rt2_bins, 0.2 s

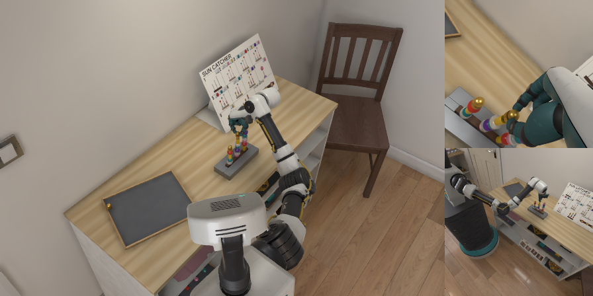R 523 -559 975, -1 0 -100, 97 23 -1, 3, tips 15 34 124, 15 60 126, 6 45 62, -10 43 56, -22 42 51. Base. Camera -227 303 2063, 48 -50 -72, -72 -70 0

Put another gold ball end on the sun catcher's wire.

0 129 128 125 128 128 128 255 128 128 128 128 128 128 128 128 128 128 128 128 128 128 128 128 128 128
